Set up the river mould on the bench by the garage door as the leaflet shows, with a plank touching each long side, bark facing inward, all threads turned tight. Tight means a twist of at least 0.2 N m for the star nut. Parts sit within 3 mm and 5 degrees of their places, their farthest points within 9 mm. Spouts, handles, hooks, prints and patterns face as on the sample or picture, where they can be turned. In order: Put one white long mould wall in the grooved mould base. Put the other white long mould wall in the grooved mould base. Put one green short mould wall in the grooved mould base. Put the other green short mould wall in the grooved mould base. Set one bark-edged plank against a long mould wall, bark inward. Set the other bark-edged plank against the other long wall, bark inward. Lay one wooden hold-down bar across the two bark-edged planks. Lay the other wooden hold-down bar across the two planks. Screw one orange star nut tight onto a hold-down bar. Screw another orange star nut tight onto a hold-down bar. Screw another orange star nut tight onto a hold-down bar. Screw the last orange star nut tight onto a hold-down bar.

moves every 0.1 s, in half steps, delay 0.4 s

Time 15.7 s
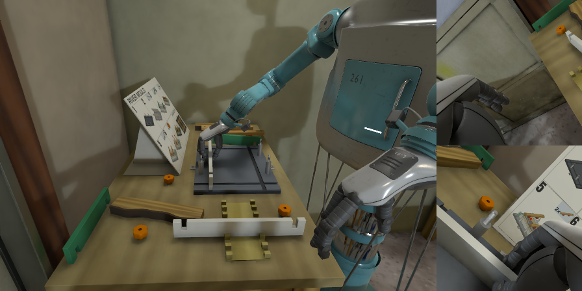C525 R494592440498600499400498496006t515535624i521555626m503556625e556537505 L550559317500600500595500530096t515512623i521394624m504394625e630553310

Rt500499500i500501500m500501500 L478512523500530500500t500489501i500511501m500512500
R500496500t500499500i500501500m500501500 L471518533500542500500t500488500i500513500m500512500
R500486500t500498500i500502500m500502500 L465522541500552500500t500488500i500511500m500512500
R499472502t500501500i500499500m500500499 L461526546500558500500t500488500i500511500m500512500
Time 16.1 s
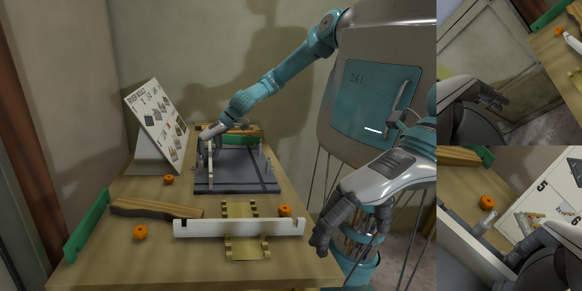C525 R494592440499600499400499496007t515534624i521556626m504557626e556537505 L549560318500600500597500525096t515509624i521398625m504397625e630553310

R499446502t500498500i500502500m500502500 L459528549502562501500t500486500i500512500m500512500
R500424500t500493500i500509500m500509500e480472513 L456528549502562501500t500487500i500511500m500512500
R500414497t500488499i500515499m500514500 L457526548502562501500t500489500i500512500m500512500
R498416499t500484500i500518500m500517500 L457526548502562501500t500491500i500511500m500512500
